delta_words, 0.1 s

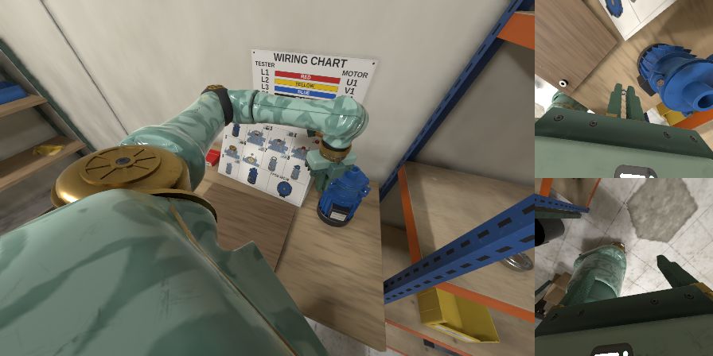R 329 611 -202, 0 100 -1, 47 -1 -88, 110. L 157 388 342, 0 100 0, 98 0 20, 9. Base. Head 55 46. Camera 598, 0 72 69, 100 0 0

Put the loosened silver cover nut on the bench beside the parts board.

R right 0 L left 25 down 51 near 21 tipaway 0 close 9 B500500500
